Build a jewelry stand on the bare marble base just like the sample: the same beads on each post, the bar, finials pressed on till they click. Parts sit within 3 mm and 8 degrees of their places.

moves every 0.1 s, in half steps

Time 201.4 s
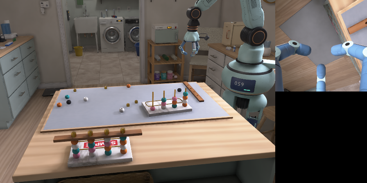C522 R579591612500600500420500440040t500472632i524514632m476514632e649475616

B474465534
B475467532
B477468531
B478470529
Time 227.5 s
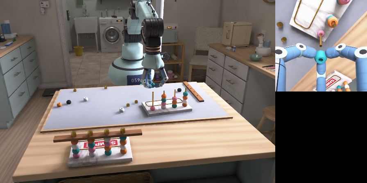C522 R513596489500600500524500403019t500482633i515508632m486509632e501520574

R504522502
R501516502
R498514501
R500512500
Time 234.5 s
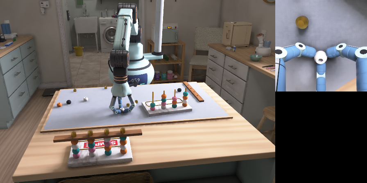C522 R478627494500600500524500403020t500482634i515509633m485508633e484524571

Rt500501498i498499498m503499498
Rt500501497i496498496m504498496
Rt500501498i498498497m504498497
Rt500501499m503499498
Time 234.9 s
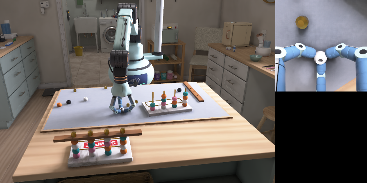C522 R478627494500600500524500403019t500481632i515508632m485508632e484524571

Ri498499499m502499499
R500490500
R500474500501500502500
R500454500
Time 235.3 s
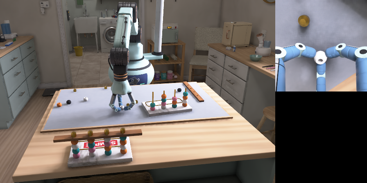C522 R478624494500600500524500403020t500481632i515508632m485508632e485523571

R503436500
R506420501
R512410498
R528412496
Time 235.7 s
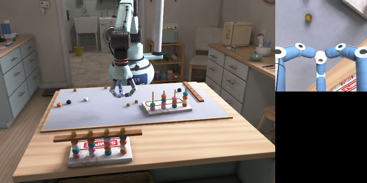C522 R480605494500600500524500403020t500481632i515508632m485508632e486515575

R549420491
R571442490i497499498m503498498
R587468487t500502499
R594486484
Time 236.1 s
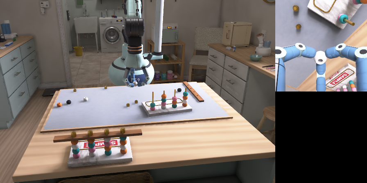C522 R497594491499600500524500403019t500481632i515508632m485508632e492514576

R592496484
R577502488
R559506491
R538504493
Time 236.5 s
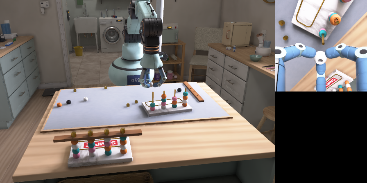C522 R512595489499600501524501403019t500481632i515508632m485508632e501519574

R516504498
hold
R500500500
hold
R501506502
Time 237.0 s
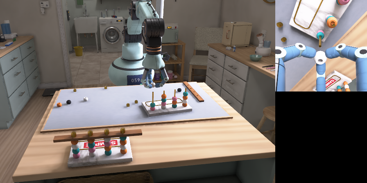C522 R513595488499600500524501403019t500481632i515508632m485508632e502520573

R502516503
R502522503
R501520502
R500516500
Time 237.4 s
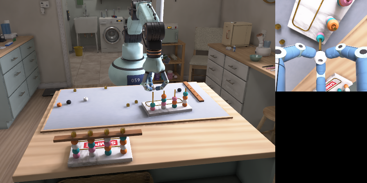C522 R514599489499600500524501403019t500481632i515508632m485508632e502520573

R500512500
R500512500
R500514500
R500524500
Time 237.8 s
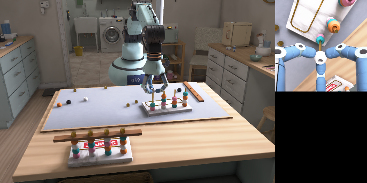C522 R514602489499600500524501403019t500481632i515508632m485508632e502521573

R500536500
R500546500
R500548500
R500540500
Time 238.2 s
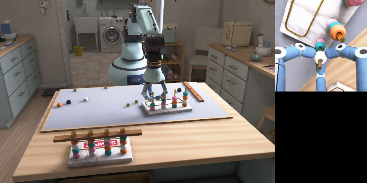C522 R514611489499600501524501403019t500481632i515508632m485508632e502524571

R500524500
R500510500
hold
hold
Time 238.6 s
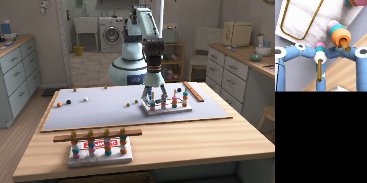C522 R514614489499600500524501403019t500481632i515508632m485508632e502526571

hold
Rt500501499i499499499m502499499
Rt500499500i499500500m501500500
Rt500498500i502501500m498501500
Rt500496500i504502500m496502500
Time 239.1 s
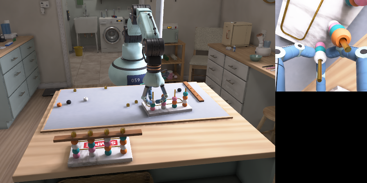C522 R514614489499600500524501403022t500479632i516509632m484509632e502526571

Rt500490502i509505500m491505500
Rt500493500i508505500m492505500
hold
hold
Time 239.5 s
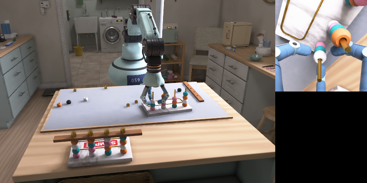C522 R514614489499600500524501403040t500472632i524514632m476513632e502526571

R500486500
R500462500499502498500
R494436502
R485420504
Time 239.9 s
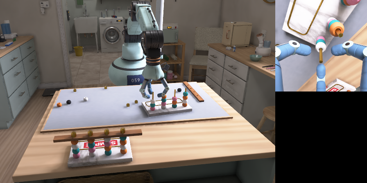C522 R513604489500600500523500403041t500472632i525514632m476514632e502522573

R465422507
R436438513
R413460516
R402482519
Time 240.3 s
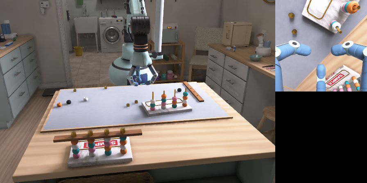C522 R498592492500600499523499403041t500472632i525514632m476514632e495513577

R401496520
R402498519
R400500518
R400500518
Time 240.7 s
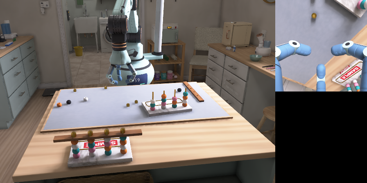C522 R476592496501600500523500403041t500472632i525514632m476514632e485508580

R401500520
R400500518
R400500518
R400500518
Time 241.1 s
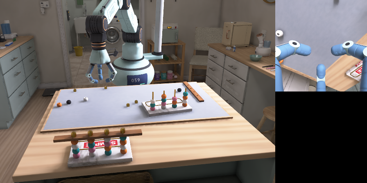C522 R454592500501600500523500403041t500472632i525514632m476514632e475507582

R401500520
R401500520
R400502518
R400506518
